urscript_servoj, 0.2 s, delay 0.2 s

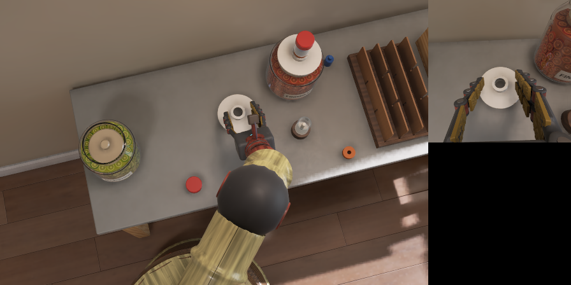R joints 58 7 56 104 126 38 15, 429 -376 78, 70 -19 -68, -26 -97 0, 64. Torso joints 204. Camera 96 -102 1486, 21 -12 -97, -49 -87 0
servoj([1.0117, 0.1193, 0.9794, 1.8123, 2.2058, 0.6663, 0.2531])
rq_move(132)
set_torso([0.204])

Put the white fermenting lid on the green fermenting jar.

servoj([0.9944, 0.1721, 1.0112, 1.7512, 2.2478, 0.6775, 0.2205])
